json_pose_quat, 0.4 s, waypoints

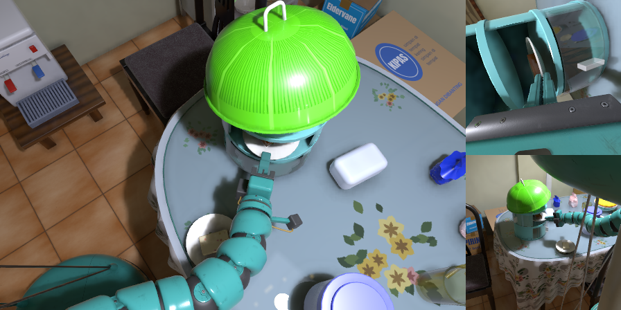R 741 -70 152, 73 61 -29, -22 -19 -96, 3. Camera 503 -250 833, 25 31 -92, 80 -60 1
{"arm": {"position": [0.741, -0.070, 0.152], "rotation": [0.538, -0.730, 0.338, -0.252], "gripper": 0.003}}

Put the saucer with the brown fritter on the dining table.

{"arm": {"position": [0.636, -0.159, 0.137], "rotation": [0.494, -0.668, 0.447, -0.332], "gripper": 0.000}}
